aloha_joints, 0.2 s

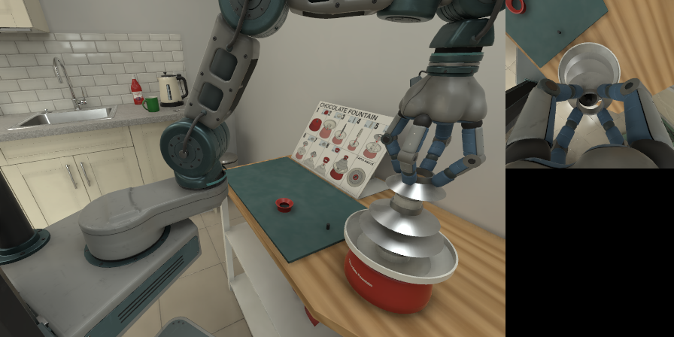R joints 28 44 21 77 0 82 44, 334 -474 275, 0 0 -100, -45 -90 0, 41, tips 0 -29 157, 30 0 157, 0 31 157, -30 0 157. Torso joints 578. Base. Camera -130 -404 468, 78 45 -44, 49 -87 -3
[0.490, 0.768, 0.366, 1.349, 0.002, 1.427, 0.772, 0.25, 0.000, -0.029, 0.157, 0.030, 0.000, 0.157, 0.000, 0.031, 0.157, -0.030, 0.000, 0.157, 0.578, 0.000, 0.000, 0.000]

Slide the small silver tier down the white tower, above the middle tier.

[0.483, 0.775, 0.358, 1.365, 0.002, 1.420, 0.773, 0.16, 0.000, -0.015, 0.151, 0.008, 0.001, 0.147, 0.000, 0.009, 0.147, -0.007, 0.000, 0.147, 0.578, 0.000, 0.000, 0.000]
